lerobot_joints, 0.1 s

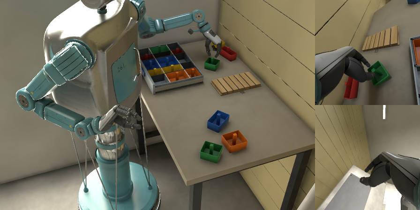R joints -48 -1 11 139 -5 35 15, 307 -268 291, 99 1 -11, 11 0 99, 11, tips 15 28 125, 15 65 126, 6 43 74. L joints -12 42 42 89 66 -71 -39, 338 588 84, 0 0 -100, -99 12 0, 11, tips 15 -29 124, 16 -66 126, 7 -43 74. Torso joints 357. Base. Camera 756 -1087 1107, -32 71 -62, 92 39 -3
{"right_j1.pos": -47.6, "right_j2.pos": -1.2, "right_j3.pos": 11.4, "right_j4.pos": 139.3, "right_j5.pos": -4.6, "right_j6.pos": 34.7, "right_j7.pos": 15.3, "right_grip.pos": 12, "right_thumb_x.pos": 15.4, "right_thumb_y.pos": 28.1, "right_thumb_z.pos": 124.7, "right_index_x.pos": 15.3, "right_index_y.pos": 65.2, "right_index_z.pos": 125.5, "right_middle_x.pos": 6.4, "right_middle_y.pos": 43.1, "right_middle_z.pos": 74.2, "left_j1.pos": -12.4, "left_j2.pos": 41.9, "left_j3.pos": 41.5, "left_j4.pos": 89.0, "left_j5.pos": 66.5, "left_j6.pos": -71.3, "left_j7.pos": -39.2, "left_grip.pos": 11, "left_thumb_x.pos": 15.4, "left_thumb_y.pos": -28.6, "left_thumb_z.pos": 124.1, "left_index_x.pos": 15.5, "left_index_y.pos": -65.6, "left_index_z.pos": 125.7, "left_middle_x.pos": 6.5, "left_middle_y.pos": -43.5, "left_middle_z.pos": 74.3, "t1.pos": 357.3, "forward.pos": 0.0, "left.pos": 0.0, "turn_left.pos": 0.0}

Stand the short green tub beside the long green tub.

{"right_j1.pos": -47.6, "right_j2.pos": -1.2, "right_j3.pos": 11.4, "right_j4.pos": 139.3, "right_j5.pos": -4.6, "right_j6.pos": 34.7, "right_j7.pos": 15.3, "right_grip.pos": 12, "right_thumb_x.pos": 15.5, "right_thumb_y.pos": 27.9, "right_thumb_z.pos": 124.7, "right_index_x.pos": 15.3, "right_index_y.pos": 65.0, "right_index_z.pos": 125.5, "right_middle_x.pos": 6.4, "right_middle_y.pos": 43.4, "right_middle_z.pos": 73.5, "left_j1.pos": -12.4, "left_j2.pos": 41.7, "left_j3.pos": 41.4, "left_j4.pos": 88.9, "left_j5.pos": 66.4, "left_j6.pos": -71.1, "left_j7.pos": -39.4, "left_grip.pos": 11, "left_thumb_x.pos": 15.4, "left_thumb_y.pos": -27.9, "left_thumb_z.pos": 124.1, "left_index_x.pos": 15.4, "left_index_y.pos": -65.2, "left_index_z.pos": 125.6, "left_middle_x.pos": 6.5, "left_middle_y.pos": -43.7, "left_middle_z.pos": 74.1, "t1.pos": 357.3, "forward.pos": -0.1, "left.pos": 0.0, "turn_left.pos": 0.0}
